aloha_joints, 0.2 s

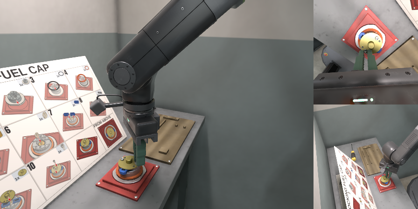R joints -23 46 87 0 47 -33, 549 139 51, 0 0 -100, 83 -55 0, 8. Torso joints 469. Base. Camera 295 455 344, 51 -78 -35, -83 -56 2
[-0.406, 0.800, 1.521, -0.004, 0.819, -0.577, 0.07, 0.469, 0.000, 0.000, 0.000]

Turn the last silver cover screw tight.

[-0.411, 0.799, 1.521, -0.004, 0.822, -0.206, 0.06, 0.469, 0.000, 0.000, 0.000]
